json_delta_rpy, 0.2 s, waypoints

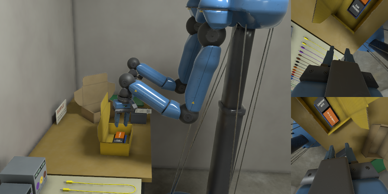R 456 -190 231, 12 3 -99, 89 -44 9, 36. L 456 157 232, 11 -4 -99, -90 -44 -9, 36. Base. Camera 317 1309 798, 2 -94 -34, -100 -4 4

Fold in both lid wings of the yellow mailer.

{"right": {"position": {"x": 37.8, "y": 2.9, "z": 7.1}, "rotation": {"roll": -2.1, "pitch": 0.2, "yaw": 15.2}}, "left": {"position": {"x": 37.5, "y": -14.7, "z": 7.3}, "rotation": {"roll": 1.9, "pitch": -0.1, "yaw": -15.0}}, "base": {"forward": -0.4, "left": -0.1, "turn_left": 0.0}}
